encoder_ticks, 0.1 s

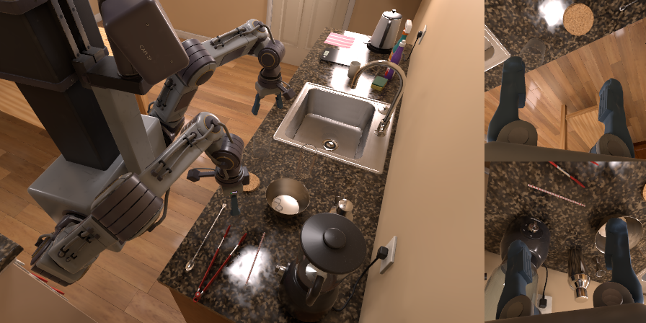R joints 138 -6 80 87 73 -48 154, 306 49 1255, 1 4 -100, -54 84 3, 72. L joints 153 -11 -67 99 -72 -58 135, 317 376 1305, 1 0 -100, -78 -63 -1, 72. Torso joints 629. Base. Camera 455 -357 1881, -19 64 -75, 95 30 1
3622,1979,2956,3036,2880,1501,3801,72,3786,1918,1288,3180,1228,1387,3580,72,629,0,0,2048

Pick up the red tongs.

3604,2015,2972,3090,2863,1541,3812,72,3786,1917,1288,3180,1228,1387,3580,72,629,0,0,2048
